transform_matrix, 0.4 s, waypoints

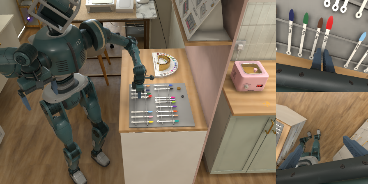R 375 -301 506, 0 0 -100, 0 -100 0, 110. L 321 313 59, 0 0 -100, 74 -67 0, 7. Base. Camera 1137 -554 1191, -51 53 -68, 73 68 -1
right matrix: 1.000 0.000 -0.001 0.375 0.000 -1.000 0.001 -0.301 -0.001 -0.001 -1.000 0.506; gripper: 0.110
left matrix: 0.670 0.742 0.000 0.321 0.742 -0.670 0.001 0.313 0.001 -0.001 -1.000 0.059; gripper: 0.007
base: 0.000 0.000 0.000

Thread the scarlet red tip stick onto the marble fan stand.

right matrix: 1.000 0.000 0.000 0.375 0.000 -1.000 0.001 -0.300 0.000 -0.001 -1.000 0.506
left matrix: 0.514 0.858 0.002 0.292 0.858 -0.514 0.001 0.379 0.002 0.001 -1.000 0.093; gripper: 0.000
